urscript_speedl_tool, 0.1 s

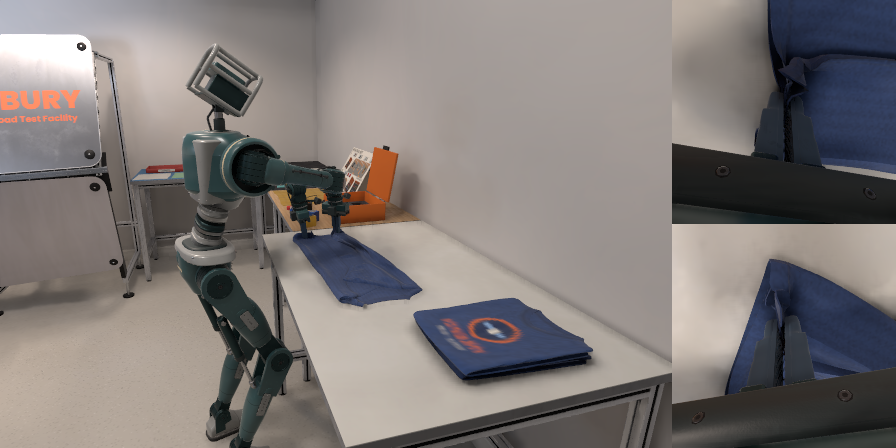R -1 551 1785, 4 100 4, 90 -2 -44, 4. L -136 556 1729, 11 99 10, 29 6 -95, 4. Base. Camera 581, 0 28 96, 100 1 0

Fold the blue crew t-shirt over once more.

speedl(in_tool([0.009, 0.002, -0.009, 0.07, -0.01, 0.27]), a=5) # right
rq_move(242) # right
speedl(in_tool([0.000, 0.000, 0.000, 0.00, 0.00, 0.00]), a=5) # left
rq_move(255) # left
set_base([0.000, 0.000, 0.00])
